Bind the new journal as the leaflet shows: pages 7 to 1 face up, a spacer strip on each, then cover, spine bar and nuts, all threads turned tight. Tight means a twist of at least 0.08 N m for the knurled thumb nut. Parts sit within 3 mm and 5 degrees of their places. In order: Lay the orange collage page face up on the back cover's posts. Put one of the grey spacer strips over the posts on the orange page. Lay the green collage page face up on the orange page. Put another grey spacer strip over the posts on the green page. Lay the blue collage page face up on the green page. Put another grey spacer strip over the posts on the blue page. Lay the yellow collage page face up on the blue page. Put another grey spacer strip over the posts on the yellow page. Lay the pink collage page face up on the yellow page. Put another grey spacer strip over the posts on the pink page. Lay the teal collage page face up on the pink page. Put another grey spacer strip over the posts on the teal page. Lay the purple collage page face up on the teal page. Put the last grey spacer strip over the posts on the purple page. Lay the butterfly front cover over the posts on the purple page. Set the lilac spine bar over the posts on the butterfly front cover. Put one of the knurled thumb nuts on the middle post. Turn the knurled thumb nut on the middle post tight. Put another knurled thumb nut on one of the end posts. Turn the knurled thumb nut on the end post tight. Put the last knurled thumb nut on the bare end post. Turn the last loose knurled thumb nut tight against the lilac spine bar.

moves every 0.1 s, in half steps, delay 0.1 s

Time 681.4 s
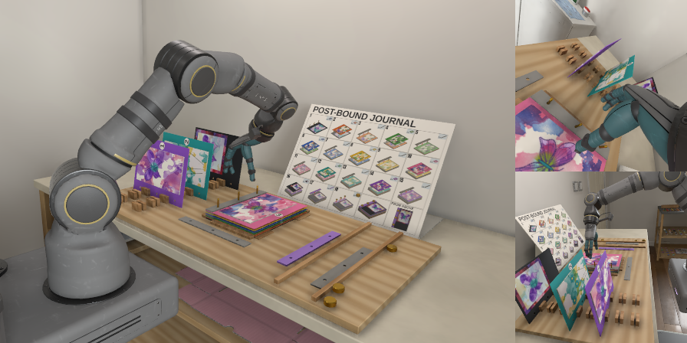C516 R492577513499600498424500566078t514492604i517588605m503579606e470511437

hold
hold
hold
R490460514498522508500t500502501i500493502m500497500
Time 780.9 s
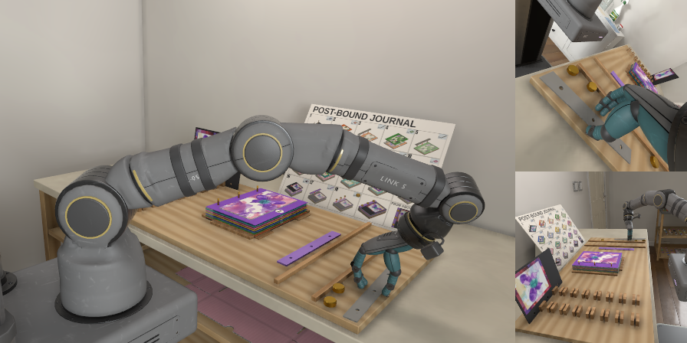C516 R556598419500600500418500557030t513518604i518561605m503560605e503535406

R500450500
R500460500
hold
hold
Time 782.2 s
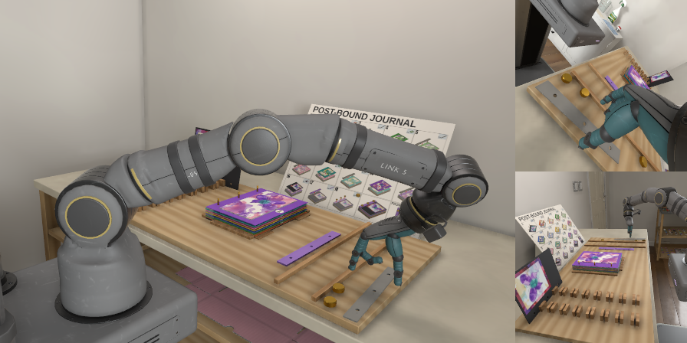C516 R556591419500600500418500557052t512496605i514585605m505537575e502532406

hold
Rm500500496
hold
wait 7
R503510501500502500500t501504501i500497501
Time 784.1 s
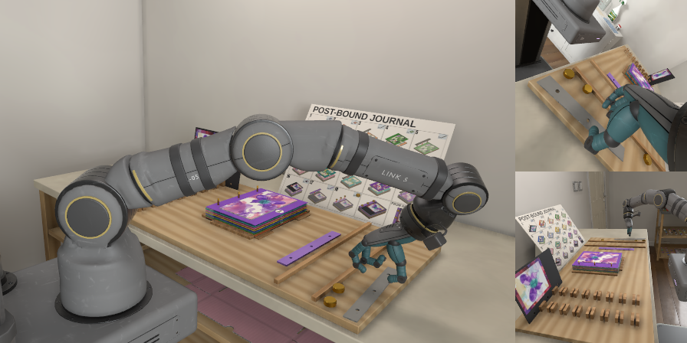C516 R557594419500600500419500558023t513514591i513565592m505536563e503534406

Rt500504499i501494499m500500498
Rt500501500i500499500m500500499
Rt500502500i500496499
Rt501500500i500502500m500500501
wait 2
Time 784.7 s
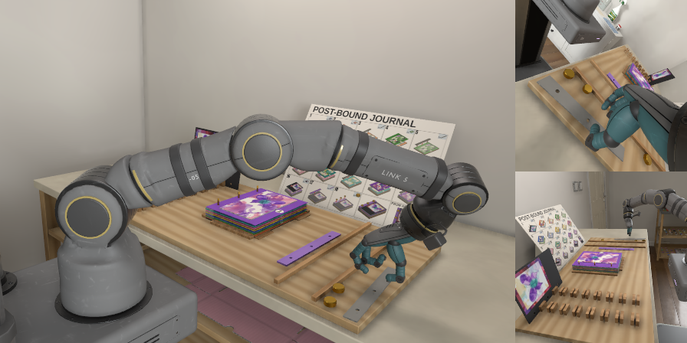C516 R557594419500600500419500558018t513517591i514560591m505536562e503534406

hold
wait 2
R501520502
R501538502
R500546500
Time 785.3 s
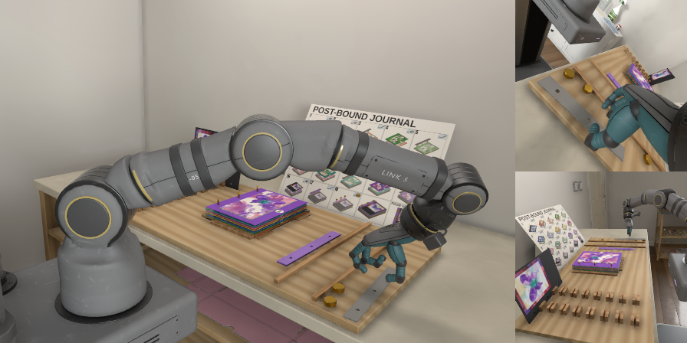C516 R557595419500600500419500558020t514517590i514563591m505536563e503535406

R500538500
R500522500
hold
hold
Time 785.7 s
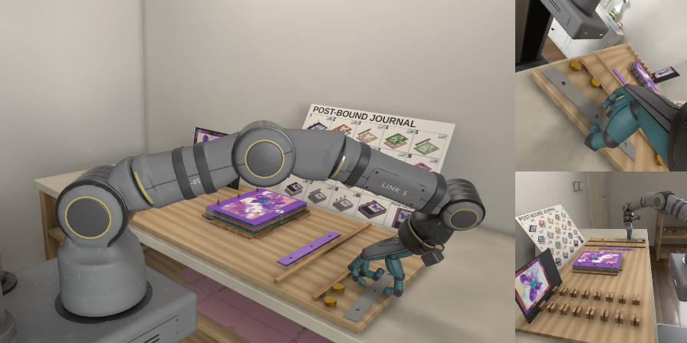C516 R557601419500600500419500558020t514517590i514563591m505536563e504537406

hold
hold
R500502500
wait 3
Ri500500501
hold
R498502501
hold
hold
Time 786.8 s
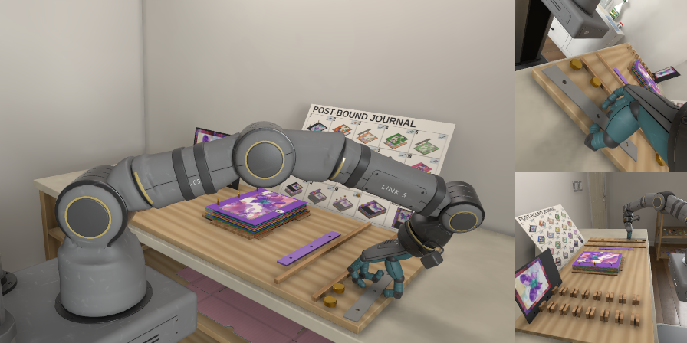C516 R557602419500600500419500558020t514517590i514562591m505536563e504537406

Ri499500501
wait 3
Ri499501501
Rt500506500i500495500
R502500499t501510500
Ri501495500
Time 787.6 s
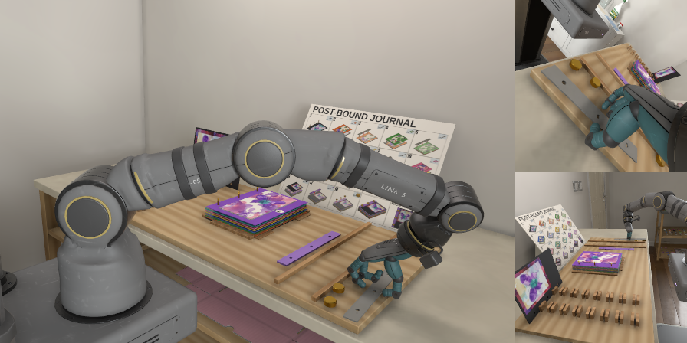C516 R557602419500600500419500558016t514519590i514560591m505536563e504537406

R502500499t500501500i501495500
Rt499495500i500499500
Rt499498499i500496499m500500499
Rm500500498
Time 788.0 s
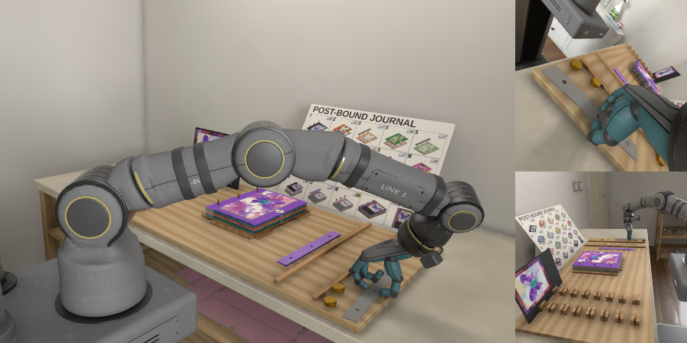C516 R557602419500600500419500558012t514522591i514556591m505536563e504537406

Rt501503499i501495499m500500498
Rm500500498
Rt501504499
Ri500496499
Rt500505498i500495498m500500499
Ri501494498
hold
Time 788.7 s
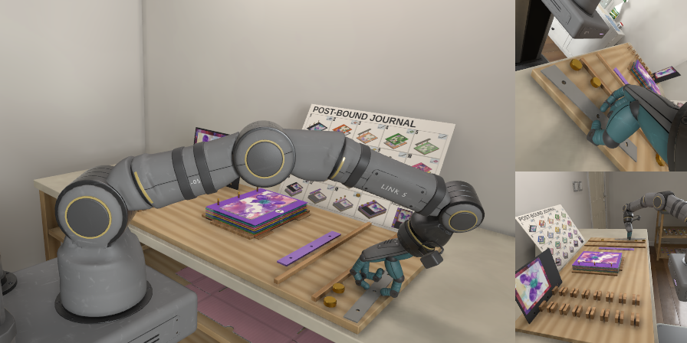C516 R557602419500600500419500558010t514522591i515555592m505536559e504537406

Rt501507498i502493497m500500499
R500498500
R500496500t501508497i501491496
R500496500t501509496i501490496m500500499
hold
Rt501511495i502489495
hold
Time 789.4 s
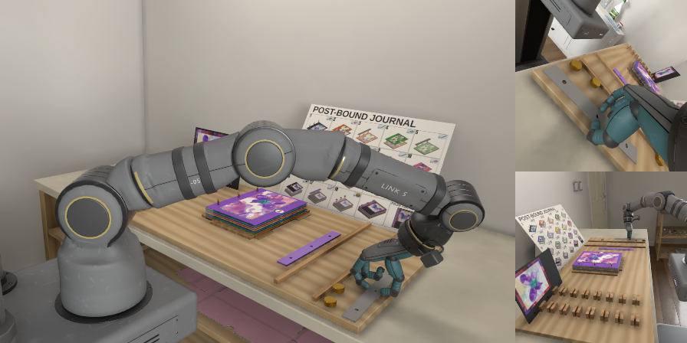C516 R557601419500600500419500558010t515522591i515554592m505536558e504537406

Rt501512495i502488494m500501499
hold
Rt501513494i502487494m500500499
Rt501514493i502487493m500500499
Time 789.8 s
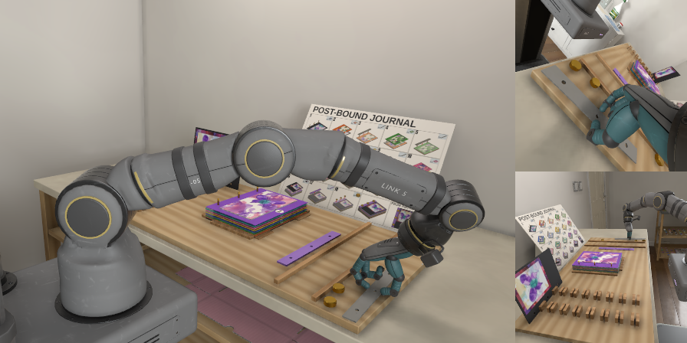C516 R557601419500600500419500558010t515522591i515554592m505537557e504537406

hold
Rt501515493i502486492m500500499
hold
Rt501517492i502485491
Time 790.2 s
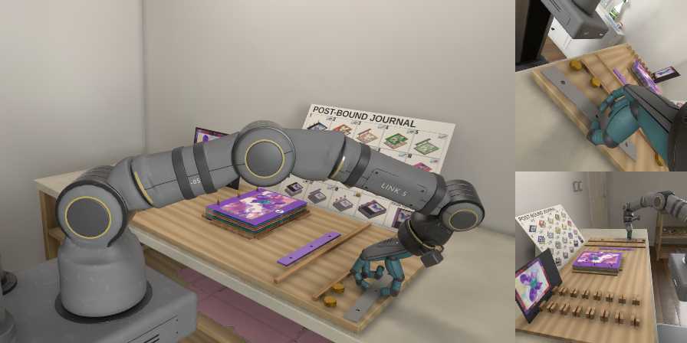C516 R557601419500600500419500558010t515522591i516554592m505537556e504537406

hold
Ri498485491m500495501
Rt504516492i494485491
hold
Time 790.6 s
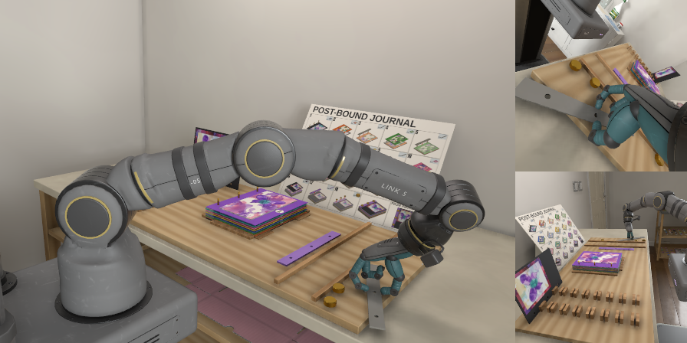C516 R557601419500600500419500558008t512523591i525552592m505536556e504537406

hold
Ri502485491
hold
hold
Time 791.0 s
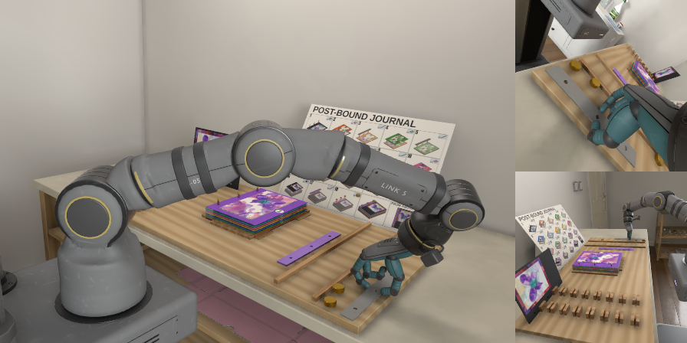C516 R557601419500600500419500558008t514522592i515554592m505532556e504537406

hold
hold
hold
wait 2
R500492500
